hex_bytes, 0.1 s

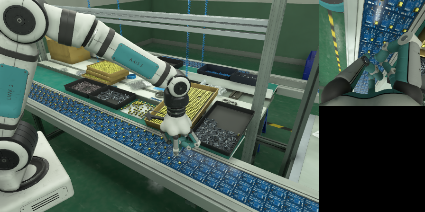R 46 522 622, 1 100 0, 97 -1 23, 30, tips 0 28 100, 26 -9 109, 8 11 147, -16 21 108, -13 -4 147. Base. Camera 565, -1 49 87, 100 2 0

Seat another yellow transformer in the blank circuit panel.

88B7D07DF808806734CFB800800800800800800800800800800800800800800800800800800
